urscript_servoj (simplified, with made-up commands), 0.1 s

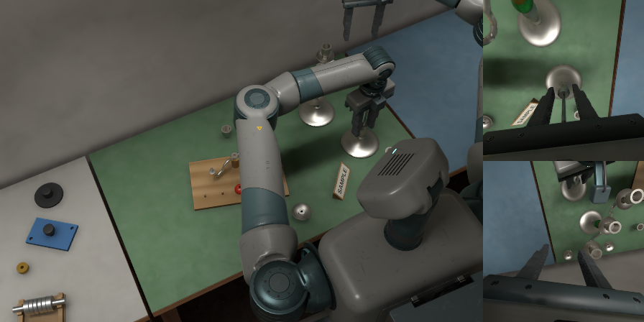R joints 108 37 -96 75 -77 98 -126, 701 -297 245, 0 0 -100, 28 96 0, 67. L joints 93 -13 -94 78 93 -86 101, 515 -227 75, 0 0 -100, 18 -98 0, 42. Torso joints 684. Base. Camera -280 407 1388, 53 -17 -83, -38 -92 -5
right: servoj([1.8914, 0.6511, -1.6750, 1.3099, -1.3526, 1.7187, -2.1985])
right: rq_move(121)
left: servoj([1.6195, -0.2277, -1.6371, 1.3543, 1.6292, -1.5051, 1.7551])
left: rq_move(172)
set_torso([0.684])
set_base([0.000, 0.000, 0.0000])

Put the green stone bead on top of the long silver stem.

left: servoj([1.6375, -0.2265, -1.6200, 1.3559, 1.6434, -1.5214, 1.7555])
set_base([0.000, 0.000, -0.0003])
